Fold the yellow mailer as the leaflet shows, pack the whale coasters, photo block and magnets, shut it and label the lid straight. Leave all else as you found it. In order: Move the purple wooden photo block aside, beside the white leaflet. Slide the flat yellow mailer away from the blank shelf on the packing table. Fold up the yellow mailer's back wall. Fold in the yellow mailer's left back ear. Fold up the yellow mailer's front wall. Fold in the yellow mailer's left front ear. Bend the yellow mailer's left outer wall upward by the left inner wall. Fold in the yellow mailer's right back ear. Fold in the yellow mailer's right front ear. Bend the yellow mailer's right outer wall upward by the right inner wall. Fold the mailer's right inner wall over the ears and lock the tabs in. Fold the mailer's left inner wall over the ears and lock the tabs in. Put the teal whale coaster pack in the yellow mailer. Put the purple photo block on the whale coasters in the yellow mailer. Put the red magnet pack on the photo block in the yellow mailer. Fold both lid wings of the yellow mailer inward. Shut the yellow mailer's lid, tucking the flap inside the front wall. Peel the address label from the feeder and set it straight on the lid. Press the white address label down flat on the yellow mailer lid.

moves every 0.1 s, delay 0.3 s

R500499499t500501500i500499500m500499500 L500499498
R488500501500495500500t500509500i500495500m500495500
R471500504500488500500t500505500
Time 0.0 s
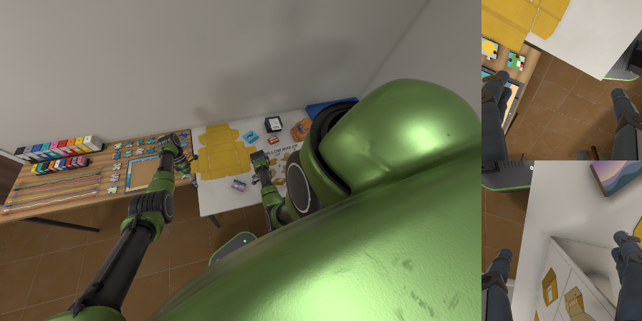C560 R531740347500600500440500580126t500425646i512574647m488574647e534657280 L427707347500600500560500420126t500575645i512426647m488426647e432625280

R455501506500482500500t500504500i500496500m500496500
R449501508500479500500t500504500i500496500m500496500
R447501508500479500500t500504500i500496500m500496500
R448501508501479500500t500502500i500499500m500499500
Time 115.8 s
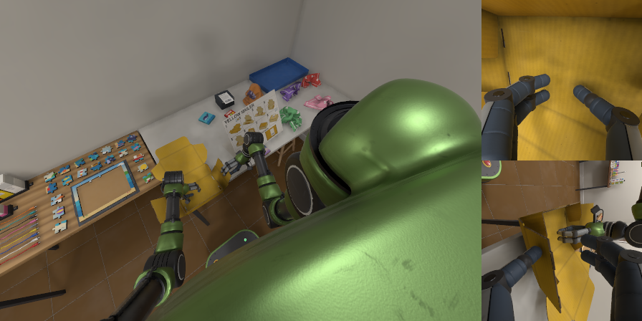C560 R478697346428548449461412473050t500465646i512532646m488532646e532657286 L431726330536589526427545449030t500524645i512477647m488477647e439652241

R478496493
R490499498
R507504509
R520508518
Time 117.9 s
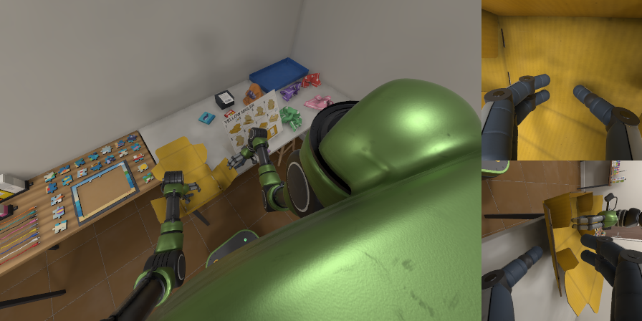C560 R486706361428547449461412473049t500466645i512532646m488532646e531655300 L431726330536589526427545449030t500524645i512477647m488477647e439652241

R531520513505500494500 L492457492t500509499
R517527506505500493500 L489451490500500500500t500480500
R505526500504500494500 L482454490498501501500t500473501
R500516498 L472463495495501502500t500476500
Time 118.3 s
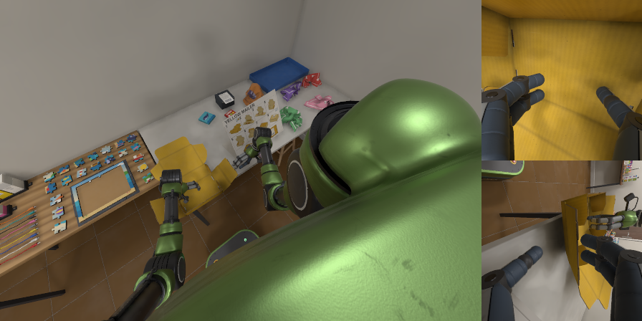C560 R496711364431555452455416469049t500466645i512532646m488532646e533654300 L431719328536589526427545448072t500559646i512469647m488470647e441653238

R499506498 L462477502491501503500t500488499
R499501499501500499500 L456490508489500503500t500495499
L453499511487500504500
L452502512487501504500
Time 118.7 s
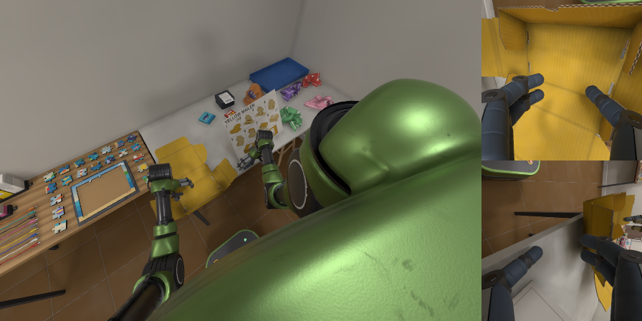C560 R500719366435561454450421465049t500466645i512532646m488532646e533654301 L424703326535590524426543448051t500537647i512469647m488469647e439653238

L462502510490501504500
L478501505
L492500500498500501500
hold
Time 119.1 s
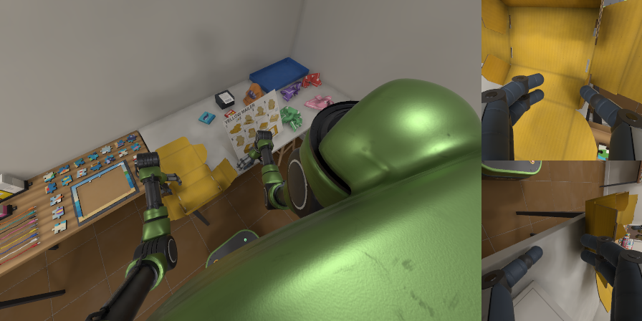C560 R501720366436562455449421465049t500466645i512532646m488532646e533654300 L408701329532594510424532443046t500533646i512469647m488469647e432647252

hold
hold
hold
hold
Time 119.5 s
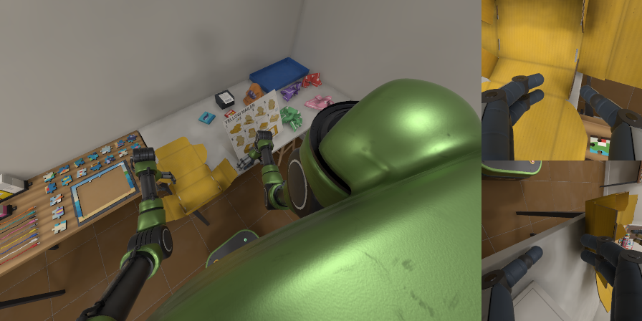C560 R501720366436562455449421465049t500466645i512532646m488532646e534654300 L403701330530595505423527442046t500533646i512469647m488469647e429644257

L499500499
R501499498
hold
hold
hold
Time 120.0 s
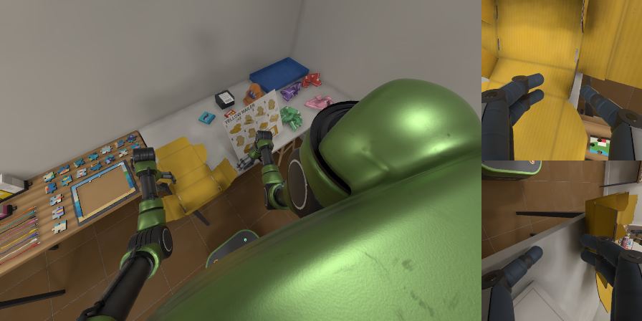C560 R501720366436562455449421465049t500466645i512532646m488532646e534654300 L402701331530595505423527442046t500533646i512469647m488469647e429643257

L499509498499500500500
L499519498498500499500
L498526498
L498526499499500499500
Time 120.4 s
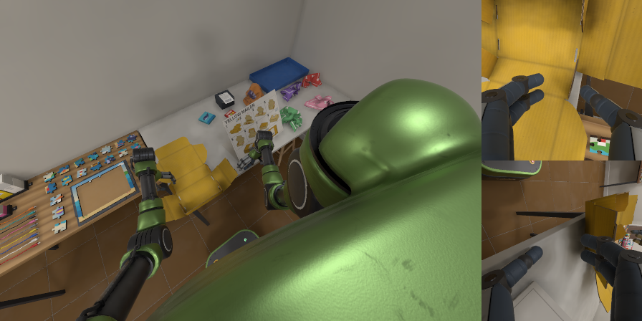C560 R501720366436562455449421465049t500466645i512532646m488532646e534654300 L402702331530595505423527442046t500533646i512469647m488469647e429643257

L499523499499500499500
L500518499
L500511499
hold
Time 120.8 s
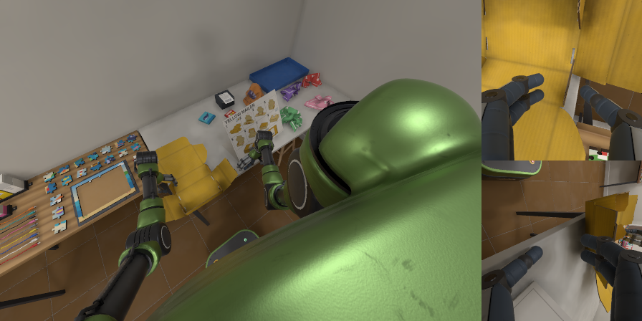C560 R501720366436562455449421465049t500466645i512532646m488532646e534654300 L402711330532595502424527441046t500533646i512469647m488469647e428642259

hold
hold
Lt500496500i500505500m500505500
Lt500495500m500506500
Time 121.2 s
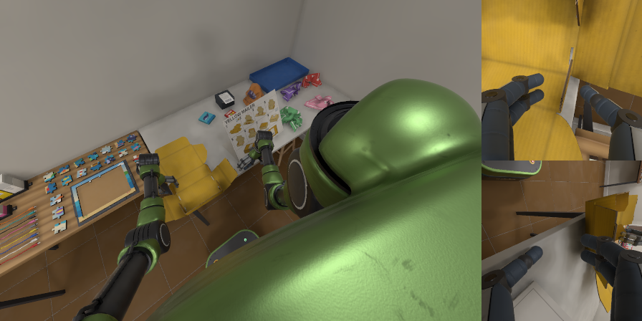C560 R501720366436562455449421465049t500466645i512532646m488532646e534654300 L402714330532595502424527441046t500533646i512469647m488469647e428641260

Lt500495500i500505500
Lt500495500i500505500m500506500
Lt500495500i500505500m500506500
Lt500495500i500505500m500506500
Lt500495500i500505500m500506500
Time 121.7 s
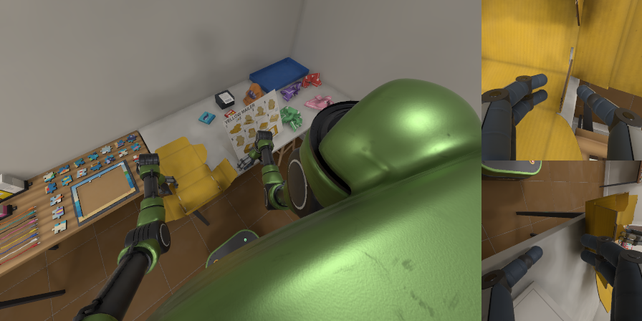C560 R501720366436562455449421465049t500466645i512532646m488532646e534654300 L402715330532595502424527441036t500528646i512474647m488475647e428641260

Lt500495500i500505500m500506500
Lt500495500i500505500m500506500
Lt500495500i500505500m500506500
Lt500495500i500505500m500506500
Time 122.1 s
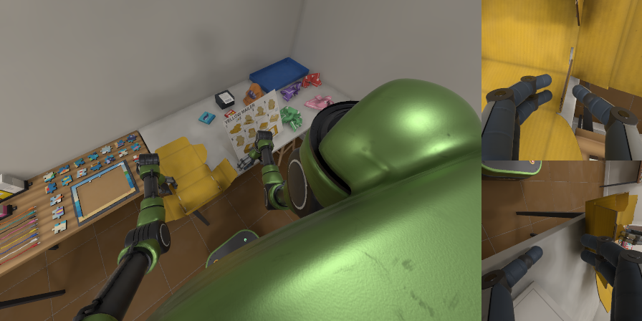C560 R501720366436562455449421465049t500466645i512532646m488532646e534654300 L402714330532595502424527441024t500522646i512479647m488481647e428641260

Lt500495500i500505500m500506500
Lt500495500i500505500m500506500
Lt500495500i500506500m500506500
Lt500495500i500506500m500505499
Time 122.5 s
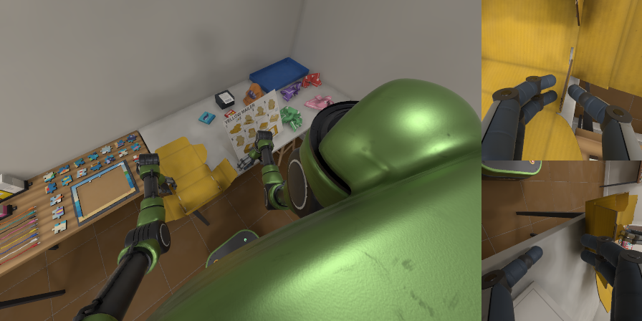C560 R501720366436562455449421465049t500466645i512532646m488532646e534654300 L402715330532595502424527441012t500516646i512485647m488488647e428641260

Lt500495500i500506500
Lt500500499i500506500m500502499
Lt500492496i500506497m500509496
Lt500484491i500511494m500516493
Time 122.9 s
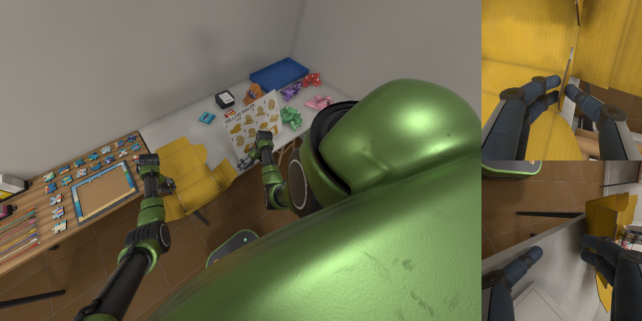C560 R501720366436562455449421465049t500466645i512532646m488532646e534654300 L402715330532595502424527441002t500511646i512491647m488493647e428641260

Lt500477487i500514491m500520490
Lt500478488
hold
Lt500480489
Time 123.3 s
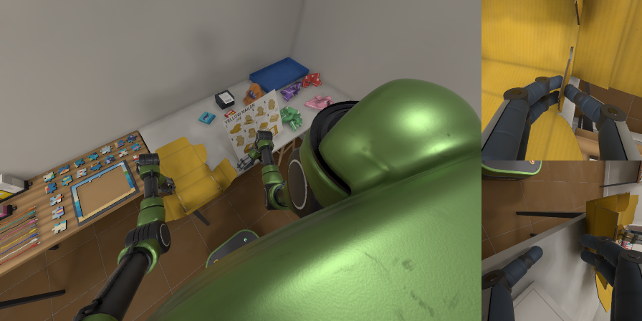C560 R501720366436562455449421465049t500466645i512532646m488532646e534654300 L402715330532595502424527441000t500510645i512495646m488494647e428641260

hold
hold
L505499493506500505500
L510499488512500510500
L514500482516500513500
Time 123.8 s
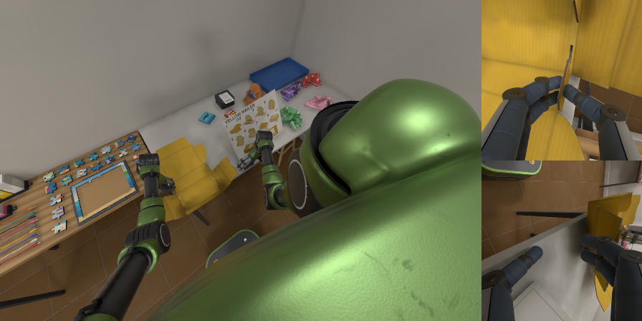C560 R501720366436562455449421465049t500466645i512532646m488532646e534654300 L402715330532595502424527441000t500509644i512495645m488495647e428641260

L515500482517499513500
L515502482517500513500
L514505484517500513500
L512506485516499514500
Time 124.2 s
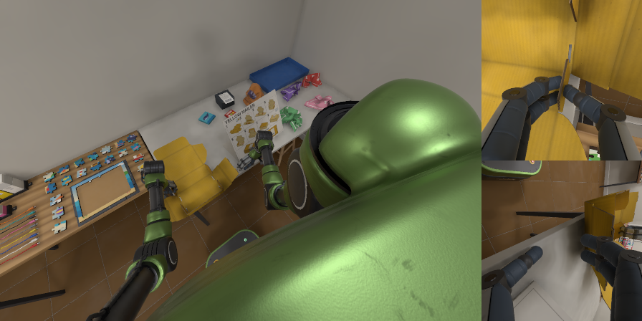C560 R501720366436562455449421465049t500466645i512532646m488532646e534654300 L405715327521597515421526445000t500509644i512494645m488495647e433648248

L511508486515499515500
L510510487514498516500
L510511489514498516500
L509513489514498516500
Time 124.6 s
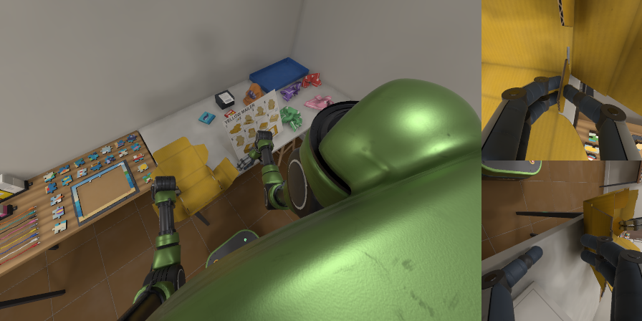C560 R501720366436562455449421465049t500466645i512532646m488532646e533654300 L409716323504594535417523449000t500508644i512494645m488495647e441655230

L508514490513498514500
L505512493509498510500
hold
L500506499501500501500t500481491i500515493m500519490
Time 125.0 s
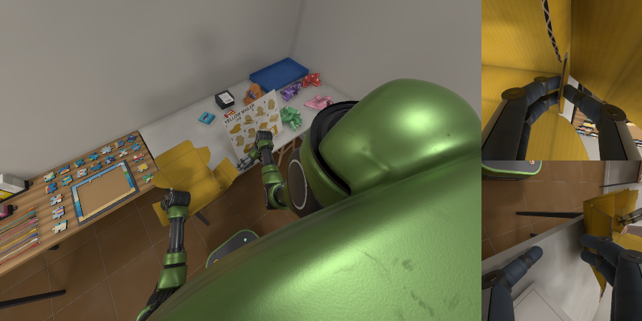C560 R500720366436562455449421465049t500466645i512532646m488532646e533654301 L412718320485585551414514450000t500508644i512494645m488495646e445657216

hold
hold
R488497495500497500500 L499507498
R476494490500495500500 L500509497
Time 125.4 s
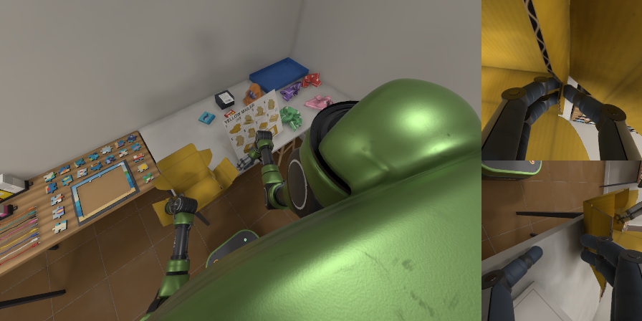C560 R500720366436562455449421465049t500466645i512532646m488532646e533654301 L413719319479580557414512450000t500508644i512494645m488495646e446657211

R466494485499495501500 L501509497
R463494483498497502500
R462489483499498501500
R463483483501499499500
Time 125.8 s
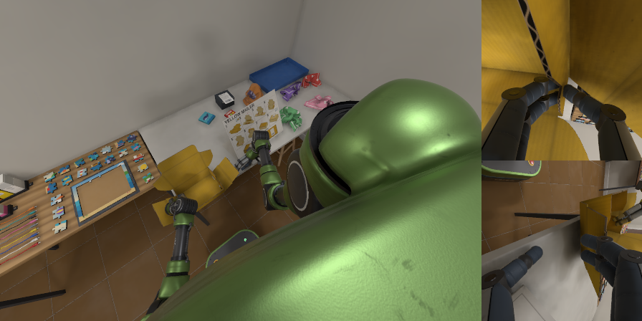C560 R495719364437562452451421463049t500466645i512532646m488532646e532654300 L413719318479580557414512451000t500508644i512494645m488495646e446657210

R464480483503500496500
R464480482505500495500
R463482482506500493500
R464486481507500491500
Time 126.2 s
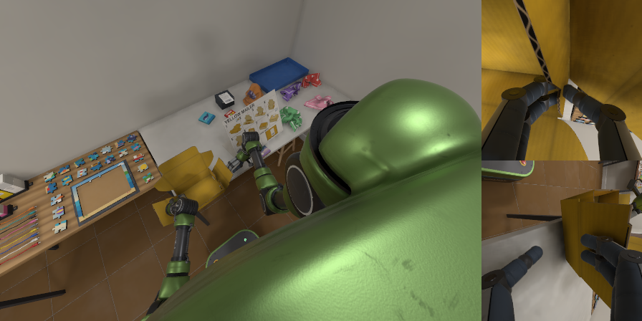C560 R482714358439562451452421462049t500466645i512532646m488532646e530655297 L414720318479579557414512451000t500508644i512493646m488495646e446657210

R466491480509500488500m500501500
R470495480511500486500i500501500
R477501482513500484500
R483506486514500483500i500503501m500503501
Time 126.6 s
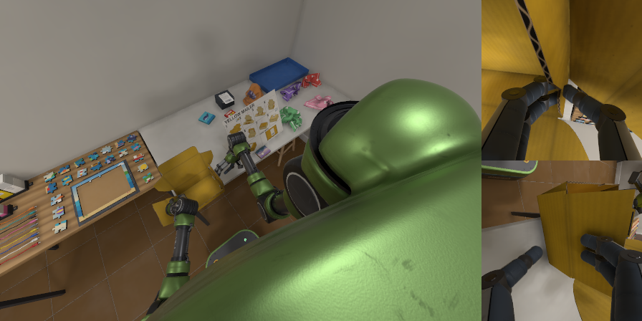C560 R470709352445571456444430456049t500466645i512532646m488532646e528656292 L414720318479579557414512451000t500508644i512493646m488495646e446657210

R488511490514500483500
R490514492514500482500i500504501m500504501
R492517494514500482500m500504501 L499506498
R494519495514500482500 L500507498
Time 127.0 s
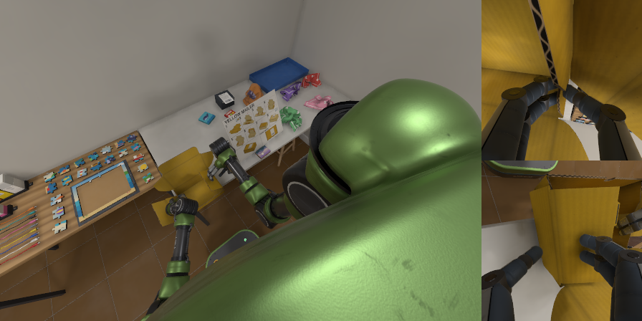C560 R462710347461587469432450446048t500466645i512531646m488531646e526656288 L414720318479579557414512451000t500508644i512493646m488495646e446657210

R498524497514500482500 L500508498
R501528499514500482500 L500508498
R503523500510500487500 L500507498
Ri500498501m500499501 Lt500483491i500517491m500520489
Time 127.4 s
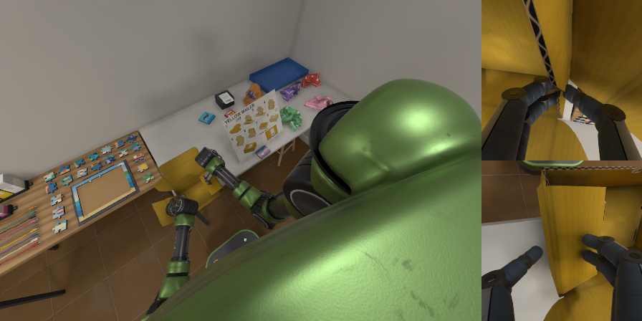C560 R460715346481597485424476440051t500466645i512535646m488535647e523656287 L414720318479579557414512451000t500508644i512493646m488495646e446657210

Rm500498500
Ri500497500
Rm500497500
Ri500497500
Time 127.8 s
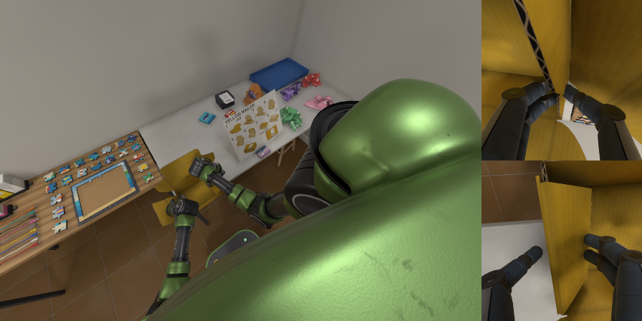C560 R461721346494600496422493438052t500466645i512536647m488536647e520656287 L414721317479579557414512451000t500508644i512493646m488495646e446657210

Ri500497500m500497500
R501501500
hold
Ri500497499
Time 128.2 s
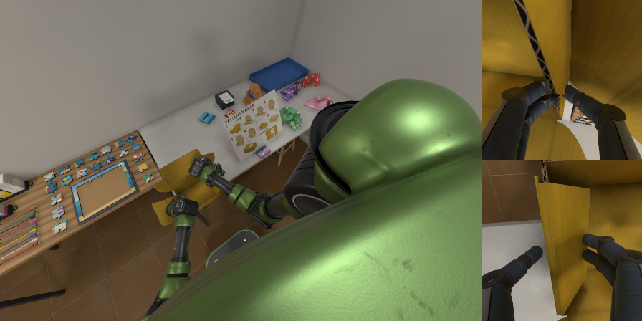C560 R461721346494600496422493438051t500466645i512534647m488534647e520656287 L414721317479579557414512451000t500508643i512493646m488495646e446657210

Rm500498499
Rt500505500i500499499
R501502500500500499500i500499500m500499500
R502503500t500505500i500499500
R502503500501500499500t500505500i500500501
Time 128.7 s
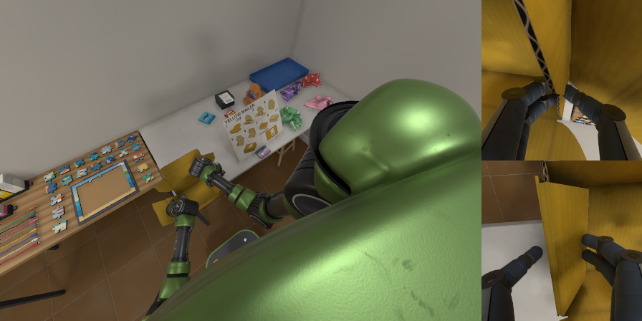C560 R461722346494600496422493438050t500466645i512533647m488533647e520656288 L414721317479579557414512451000t500508643i512493646m488495646e446657210

R502503499t500505500i500500501
R502504499501500499500t500505500i500499500
R502504499t500505500i500499500m500499500
R502504500t500505500 Lt500483493i500518491
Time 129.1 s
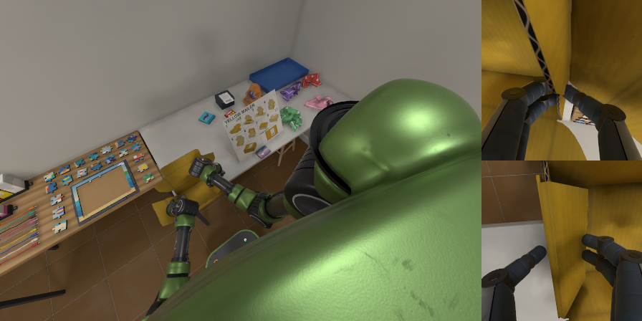C560 R461722346495600496422493438045t500472646i512534647m488534647e520656288 L414721317479579557414512451000t500508643i512493646m488495646e446657210

R501504499501501499500t500505500
R502505499t500505500
R502505499t500505500
R502505500500500499500t500505500m500499500
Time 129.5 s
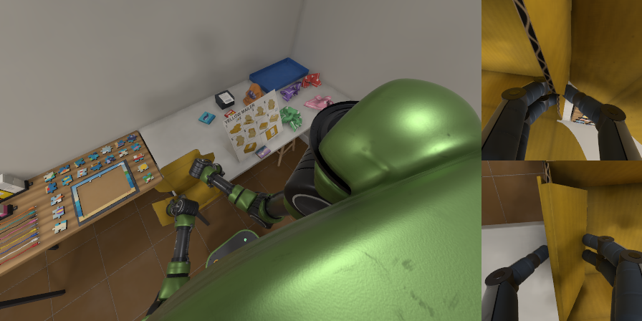C560 R462723346496600496422494438039t500478645i512534647m488534647e520656288 L414721317479579557414512451000t500508644i512493646m488495646e446657210

R502505500t500502500
R502504500501500499500t500506498i500493499m500493499
R502504499t500513494i500486497m500486497
R501503499t500521489i500479495m500479495
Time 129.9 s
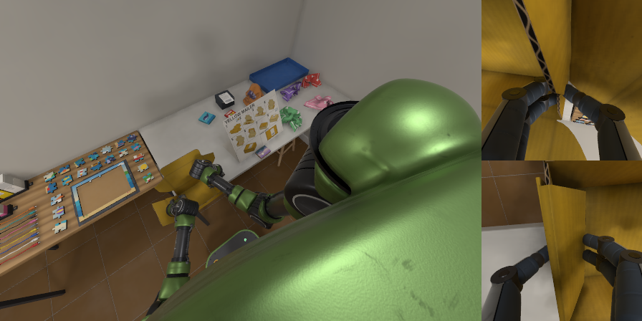C560 R462724346496600497421495439034t500483646i512534647m488534647e520656288 L414721317479579557414512451000t500508644i512493646m488495646e446657210

R501501499
R500498499t500519491i500482496m500482496
R500497499
R500497500
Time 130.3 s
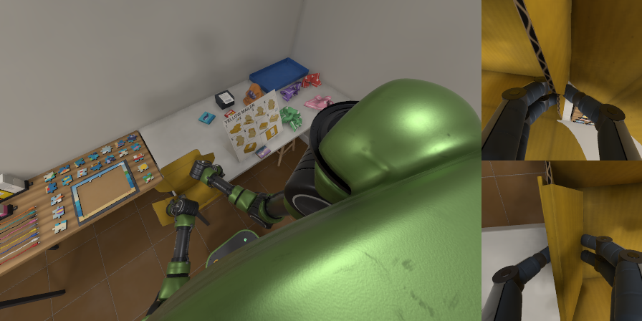C560 R462725346497600498421496439026t500487644i512530646m488530646e520656287 L414721317479579557414512451000t500508644i512493646m488495646e446657210

R500497500
R500496500
hold
hold
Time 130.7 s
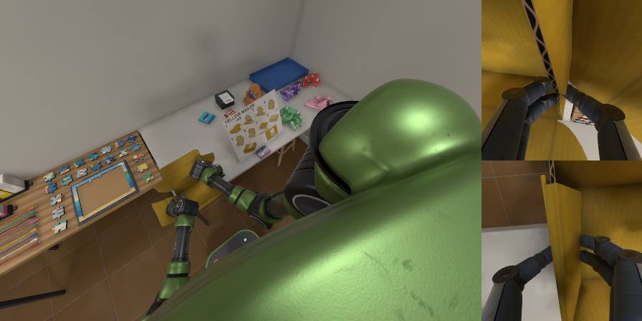C560 R462725346497600498421496439024t500488643i512529646m488529646e520656287 L414721317479579557414512451000t500508644i512493646m488495646e446657210

hold
R500498500
R500496500 Li500519489m500519490
R500495500
R500495499
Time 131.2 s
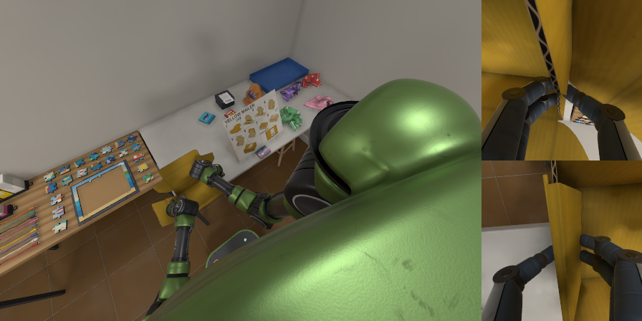C560 R462724346497600498421497439024t500488643i512529646m488529646e520656287 L414721317479579557414512451000t500508644i512493646m488495646e446657210

hold
Rt500516493i500482495m500482495
hold
hold
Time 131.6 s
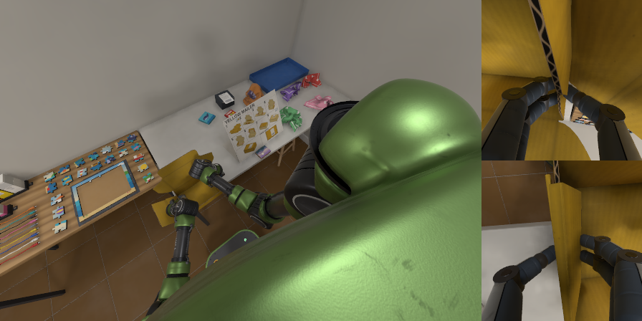C560 R462723346497600498421497439024t500489643i512530646m488529646e520656287 L414721317479579557414512450000t500508644i512493646m488495646e446657210

R500502500
R501505500
R501506500
R500506500
R500504499
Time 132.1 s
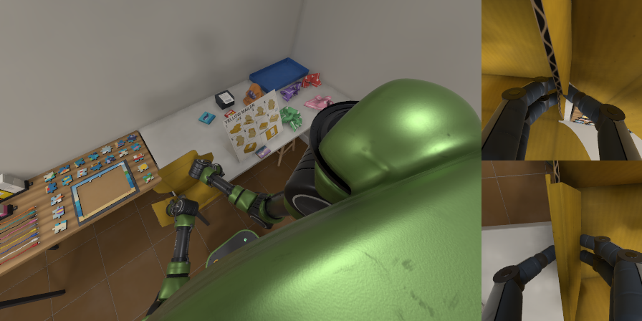C560 R462723346497600498421497439024t500488643i512529646m488529646e520656287 L414721317479579557414512450000t500508644i512493646m488495646e446657210

hold
R500501499
hold
hold
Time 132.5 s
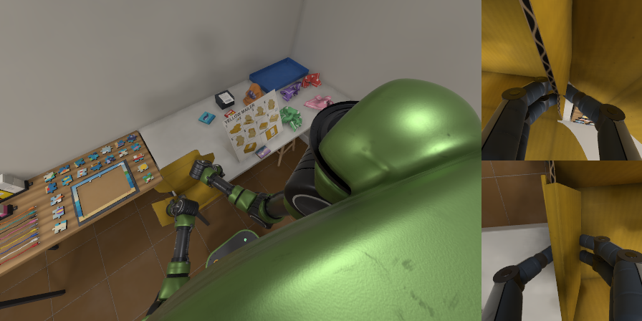C560 R462725346497600498421497439024t500488644i512529646m488529646e520656287 L414721317479579557414512451000t500508644i512493646m488495646e446657210

R500497500
R500494500
R500492500
R500492499
hold
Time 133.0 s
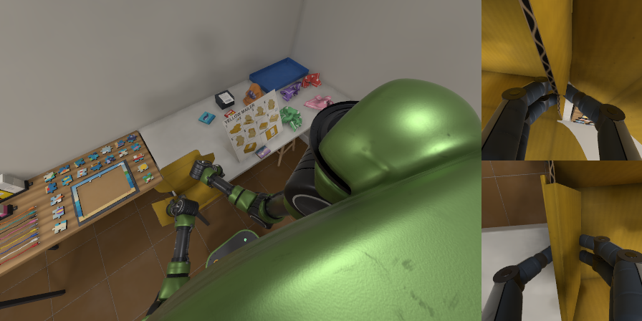C560 R462725346497600498421496439024t500488644i512529646m488529646e520656287 L414721317478579557414512451000t500508644i512493646m488495646e446657210

hold
hold
Lt500483492m500518491
hold
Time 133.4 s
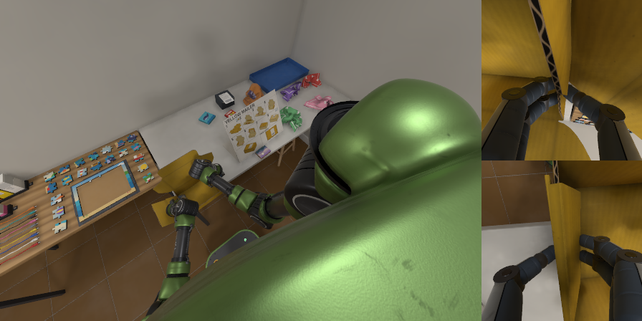C560 R462723346497600498421497439023t500488644i512529646m488529646e520656287 L414721317478579557414512450000t500508644i512493646m488495646e446657210

R501499500
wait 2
R502503500500493500500
R502507500500486500500t500515494
R502510500500481500500
R502510500499480500500
R502506500500479500500
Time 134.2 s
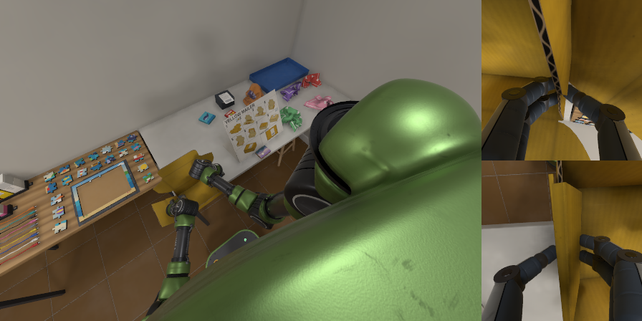C560 R463723346498600498424497436023t500489643i512529646m488528646e521656287 L414721317479579557414512450000t500508644i512493646m488495646e446657210

R502503500500479500500t500517492i500482494m500488496
R503502499500478500500
R503502499500478499500i500479494m500490497
R503502499500477499500
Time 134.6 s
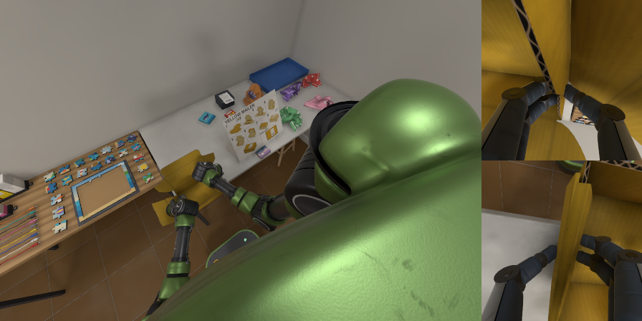C560 R463725346498600497440496420022t500488644i512531646m488524645e523656285 L414721317479579557414512451000t500508644i512494646m488495646e446657210

R502502500500478499500
R502502499501483500500i500478495m500493498
hold
R503502498
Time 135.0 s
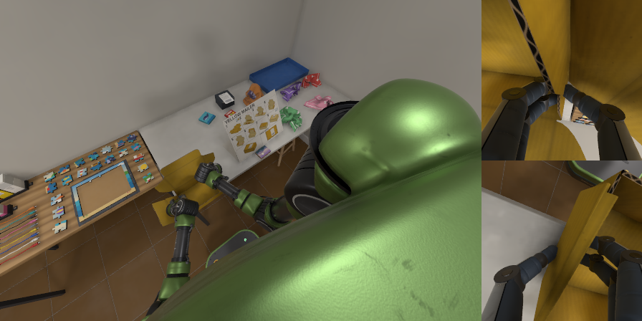C560 R463725346498600496460496408024t500487644i512534646m488523645e526657283 L414721317479579557414512451000t500508644i512494646m488495646e446657210

hold
hold
R503501498500491499500
R503500499500488499500
R503500499500486499500 Li500520488
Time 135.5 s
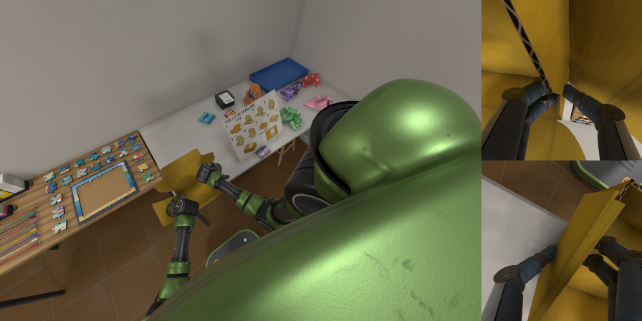C560 R463725347498600496467496406025t500487645i512536646m488522644e528657282 L414721317479579557414512451000t500508644i512494646m488495646e446657210

R503499499501486499500m500495499
R503498498501486499500
R502498498501485499500
R502498499501485499500m500497499
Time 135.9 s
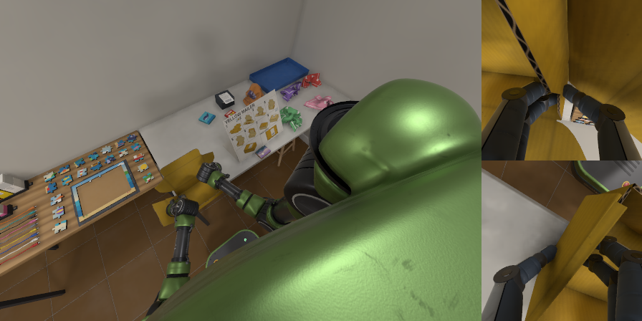C560 R463725347498600496473496404026t500486645i512537646m488522644e528657282 L414721317479579557414512451000t500508644i512494646m488495646e446657210

R502499499501485499500
R503499498500487499500t500521490m500499500
R503500497
hold
